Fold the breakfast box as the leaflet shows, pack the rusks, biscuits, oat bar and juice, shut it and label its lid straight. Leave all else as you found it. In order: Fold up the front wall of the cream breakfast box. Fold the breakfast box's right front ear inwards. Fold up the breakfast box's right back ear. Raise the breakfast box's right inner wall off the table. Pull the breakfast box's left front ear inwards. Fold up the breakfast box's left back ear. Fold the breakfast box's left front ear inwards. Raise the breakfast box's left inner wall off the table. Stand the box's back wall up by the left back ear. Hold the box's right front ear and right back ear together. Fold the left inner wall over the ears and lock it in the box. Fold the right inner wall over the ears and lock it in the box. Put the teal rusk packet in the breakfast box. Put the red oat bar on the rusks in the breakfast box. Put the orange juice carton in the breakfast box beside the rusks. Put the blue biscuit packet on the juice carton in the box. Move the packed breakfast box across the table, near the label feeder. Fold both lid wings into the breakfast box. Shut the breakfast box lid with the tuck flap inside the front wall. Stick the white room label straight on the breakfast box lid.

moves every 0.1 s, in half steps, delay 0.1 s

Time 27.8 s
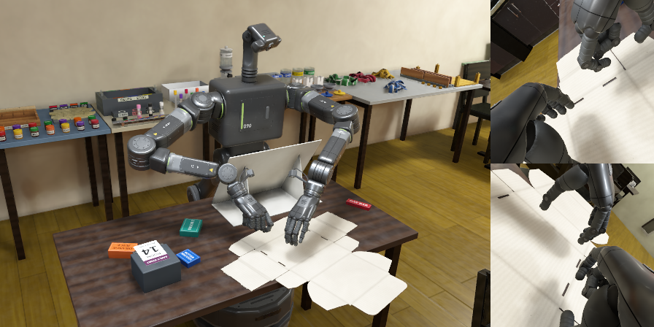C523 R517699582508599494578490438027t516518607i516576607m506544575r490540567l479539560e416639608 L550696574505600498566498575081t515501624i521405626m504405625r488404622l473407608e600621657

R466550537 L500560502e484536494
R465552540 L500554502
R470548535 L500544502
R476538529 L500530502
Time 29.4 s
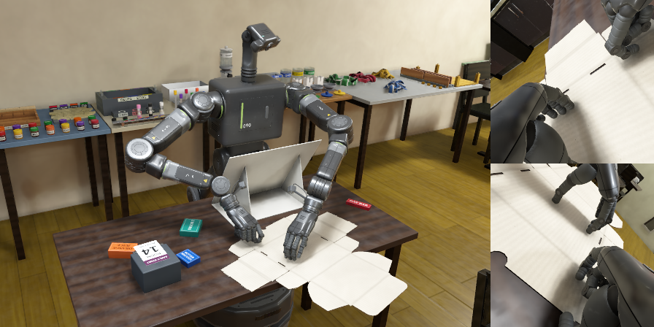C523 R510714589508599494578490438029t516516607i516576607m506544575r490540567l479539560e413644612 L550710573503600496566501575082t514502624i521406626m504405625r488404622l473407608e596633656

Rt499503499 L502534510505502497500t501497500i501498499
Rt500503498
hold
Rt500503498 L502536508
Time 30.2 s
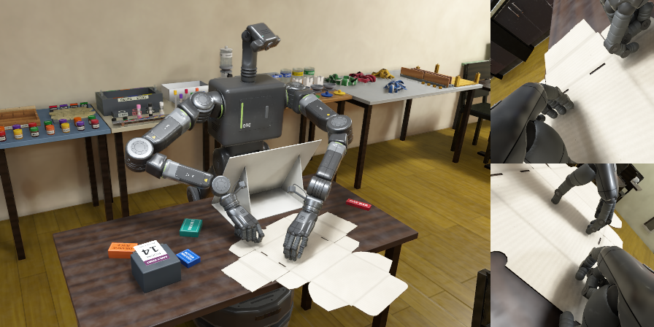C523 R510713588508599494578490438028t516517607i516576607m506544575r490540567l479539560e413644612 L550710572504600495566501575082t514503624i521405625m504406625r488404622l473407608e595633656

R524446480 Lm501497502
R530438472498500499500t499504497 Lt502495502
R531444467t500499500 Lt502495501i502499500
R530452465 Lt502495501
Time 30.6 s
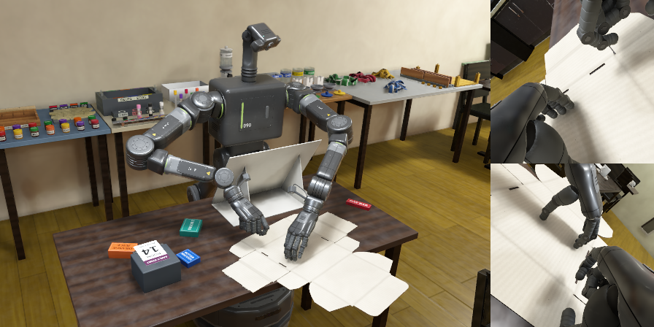C523 R515703584509599492578488438025t516520605i516576607m506544575r490540567l479539560e414641610 L550710572504600495565501576082t514502625i521405626m504405625r488404622l473407608e595633656

R519468479t500497501 Li501500500m500500501
R497486503 Lt501489501i500504501m500503500
R475504525 Lt501483501i500507501m500504500
R463522540 Lt501485501
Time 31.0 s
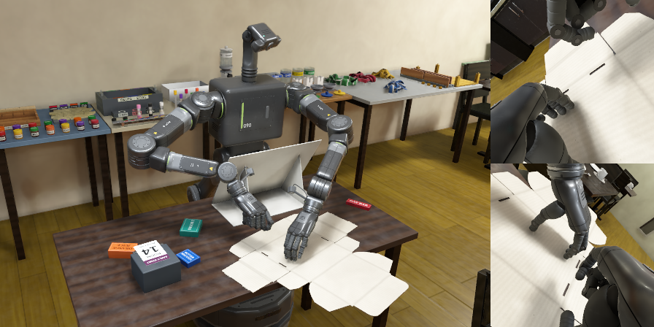C523 R516698582509599492578488438028t516517606i516576607m506544575r490540567l479539560e416639608 L550710572504600495566501575082t514502624i520405626m503406625r488404622l473407608e595632656

R467534539 Lt501486501i501506501
R477540531 Lt501487501m501502500
R488534518 Lt502489501i501505500
Lt502491501i501504500
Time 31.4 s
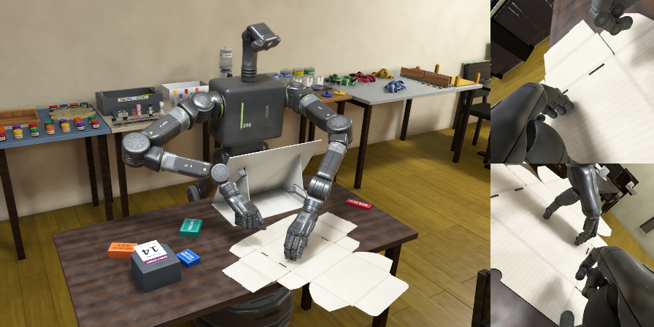C523 R510704590509599492578488438028t516517606i516576607m506544575r490540567l479539560e410639612 L550710572504600495566501575081t513502624i520405625m504407625r488404622l473407608e595633656

Lt502492501m500500501
Lt502493501i501503501
Lt502494501i501502501
Lt502495501m500499501
Lt502496501
R503502495 Li501501500
R504504493 Lt502497500
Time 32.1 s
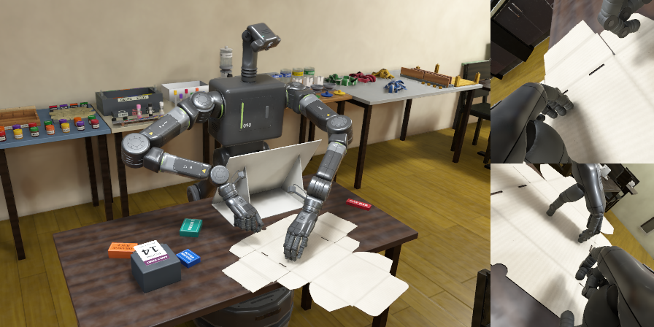C523 R509705590509599492578488438028t516517606i516576607m506544575r490540567l479539560e410640613 L550710572504600495566501575081t513503624i519405625m503407625r488404622l473407608e595633656

R505504495 Lm501498500
hold
R503502497
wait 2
R499520494502500501500e501500498
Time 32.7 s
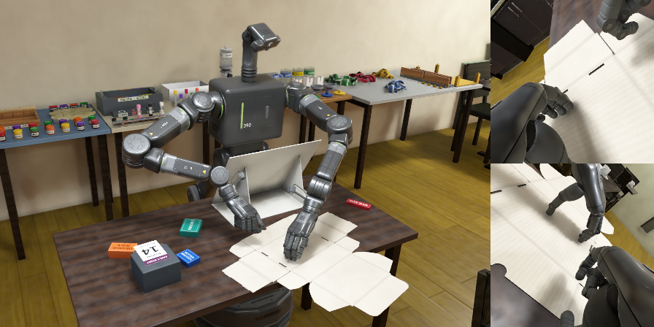C523 R510706590509599492578488438028t516517606i516576607m506544575r490540567l479539560e410640613 L550711572504600495566501575082t514503624i520405625m504407624r488404622l473407608e595633656

R494538493502498501500e502504500
R494544491
R496534493
R499526494
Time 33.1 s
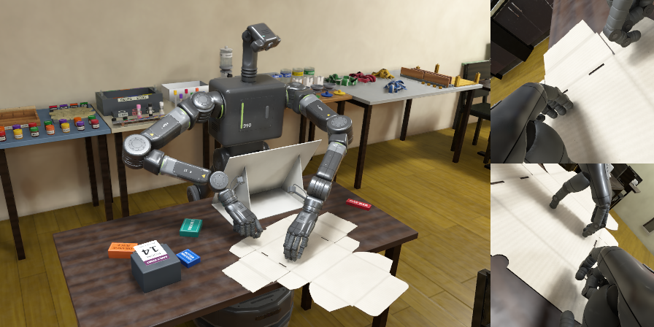C523 R509711589509599493578489439028t516517606i516576607m506544575r490540567l479539560e411641613 L550711572504600496566501575082t514503624i520405625m504407624r488404622l473407608e595633656

R503520495
R506512492
R512506489
R513506486
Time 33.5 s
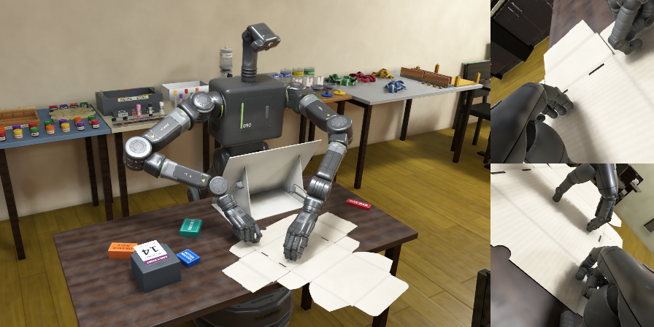C523 R509715589509599493578489439028t516517606i516576607m506544575r490540567l479539560e411643613 L550711572504600495566501575082t514503624i520405625m504407624r488404622l473407608e595633656

R513506486
R511506487
R513506484t501501500
hold
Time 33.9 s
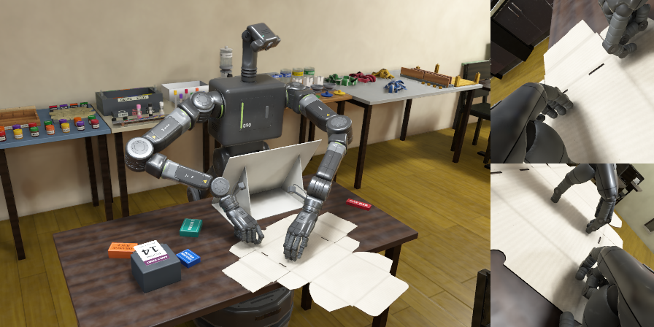C523 R510715587508599494578490439029t516516607i516576607m506544575r490540567l479539560e413643612 L550711572504600495566501575082t513503624i519404625m504407624r488404622l473407608e595633656

Rt500503499
Rt499504499
Rt499505499
hold
Rt499506498
L501544512
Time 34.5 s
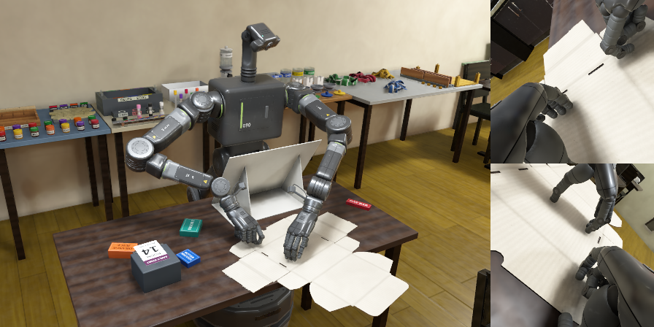C523 R510714587508600494578490439030t517515607i516576607m506544575r490540567l479539560e414643611 L550711572504600495566501576082t513503624i519404625m504406624r488404622l473407608e595633656

R512500489t498506498
R514490488t498506498 L501546512t502498501i502501501
R516474483
R518458483t499506497
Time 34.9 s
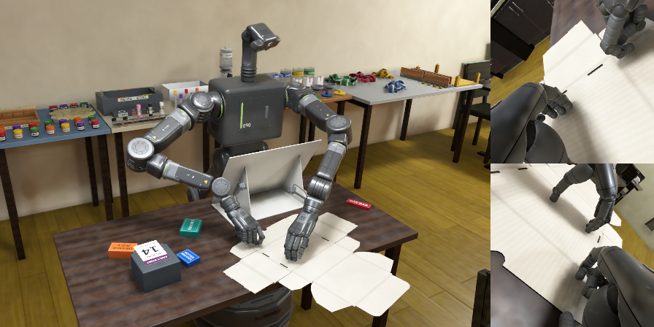C523 R511714586508600494578490439029t516516608i516576607m506544575r490540567l479539560e414643611 L550711572505600495565501576083t512503624i518405625m504406624r488404622l473406608e595633656

R525444477
R534436471497498497500
R539438465t500504497
R535452466t501497501
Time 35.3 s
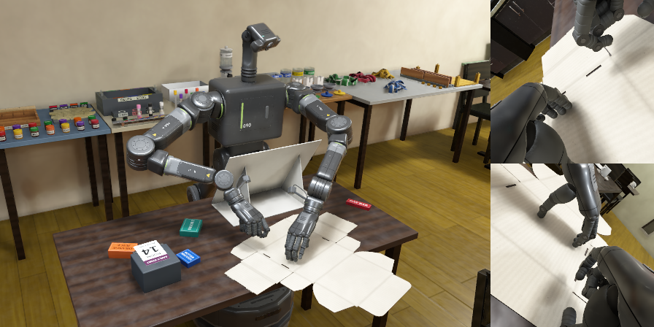C523 R515704582509599493579488439023t515522605i516576607m506544575r490540567l479539560e415641609 L551711572504600495565501576083t512504624i517404625m504406624r488404622l473406608e595633656

R519468479t501496502e513484486
R497486503e492486500
R474506527e473490515
R463522540t500499500
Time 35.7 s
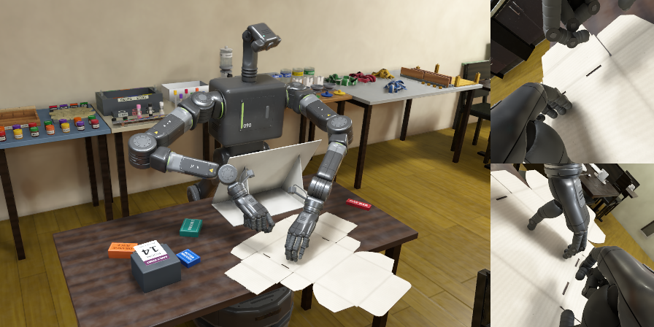C523 R517698580509599493579488439027t516518606i516576607m506544575r490540567l479539560e417638607 L551711572504600495565501576083t512504624i517404625m504406624r488404622l473406608e595633656

R465534540
R475540531
R488534518
hold
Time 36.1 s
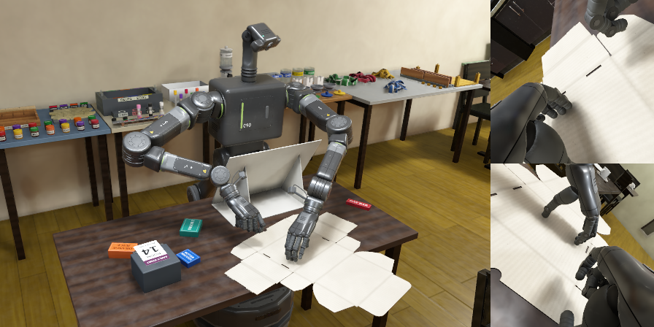C523 R510704587509599492579488439028t516517606i516576607m506544575r490540567l479539560e411638611 L551711572505600495565501576083t512504624i517404625m504406624r488404622l473406608e595633656

hold
hold
R500508498494498493500 L500524516i502501501m500499501
R496516501488498485500 L505502513508502498500t503498501m500498501r500499500l500497499
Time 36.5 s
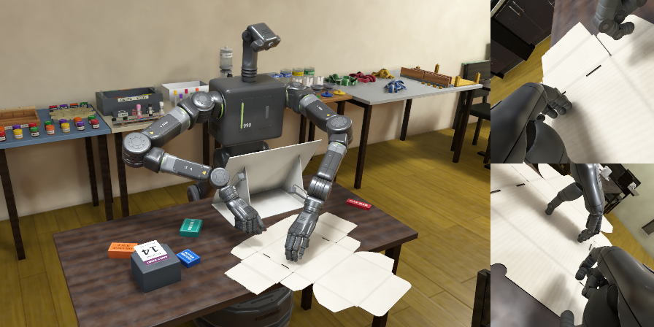C523 R510706588510599492579488439028t516517606i516576607m506544575r490540567l479539560e411639612 L551711572505600495565501576083t512503624i517404625m504406624r488404622l473406608e595633656

R493520504484496477500 L523484509508496498500t503501500i502500500m500498501r500498500l500495498
R493516506481496474500 L548470502508486498500t502503500i502499500m500498501r500497500e520466505
R496514507481498474500 L575470502506474500500i502498500e527462508
R498514507482500478500 L593482501506466500500l500499499
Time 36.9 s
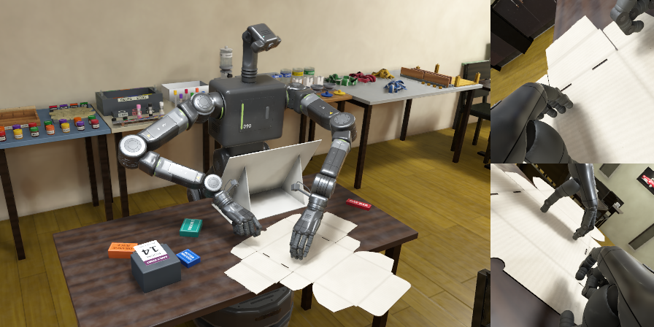C523 R510709587525595482577469444028t516517606i516576607m506544575r490540567l479539560e406642617 L556707572505600500561497579086t515504624i520402625m504403625r488402622l473402606e598629656

R501508504488500486500 L603494501506462500500
L605496500508462500500
L605496498508462500500
L603496499508462500500
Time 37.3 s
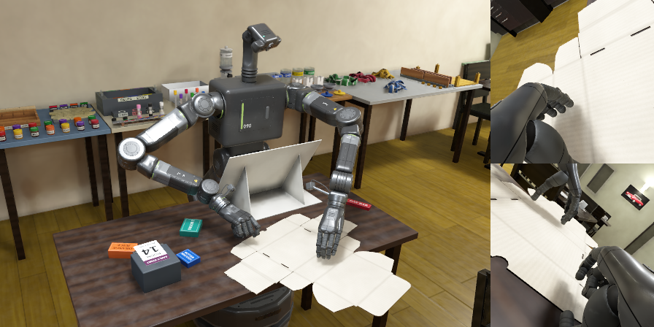C523 R510711588533591476574459446028t516517606i516576607m506544575r490540567l479539560e404646621 L576706573504600506539493592088t515505624i521402625m504402625r488401622l473405607e604625660

L605496500506462500500e512494507
L603496501506462499500
L593496499506466499500
L572500500506472499500
